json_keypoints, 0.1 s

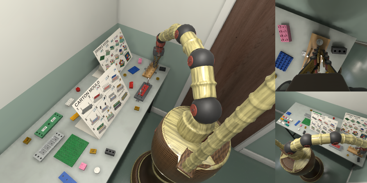R 553 -562 49, 0 0 -100, -85 -52 0, 4. Base. Camera 99 542 993, 31 -58 -75, -81 -58 11
{"arm": {"points": [553.7, -561.3, 169.2, 563.7, -555.3, 49.2, 542.9, -568.0, 49.3]}, "base": [0.0, 0.0, 0.000]}

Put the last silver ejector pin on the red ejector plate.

{"arm": {"points": [554.2, -560.6, 179.7, 562.3, -555.8, 59.6, 545.2, -566.2, 59.7]}, "base": [0.2, -0.1, 0.000]}
